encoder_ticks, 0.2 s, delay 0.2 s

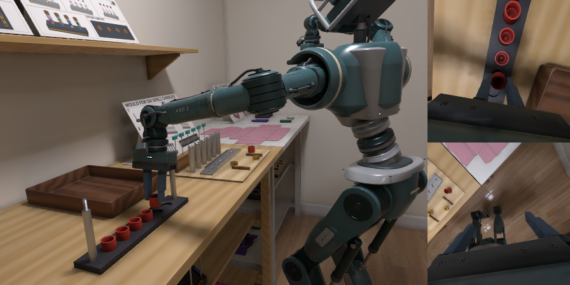R joints 143 49 -112 111 -52 97 -122, 361 -208 343, 0 0 -100, 0 -100 0, 110. L joints 93 112 -104 90 78 -80 -81, 198 684 59, -9 15 -98, 88 48 0, 29. Torso joints 378. Base. Camera -528 1016 377, 78 -58 -23, -60 -80 -5
3672,2601,774,3306,1453,3151,654,110,3109,3327,862,3073,2941,1136,1123,29,378,0,0,2048

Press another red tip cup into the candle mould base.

3672,2602,774,3306,1453,3151,654,110,3101,3320,826,3068,2944,1178,1132,19,378,0,0,2048
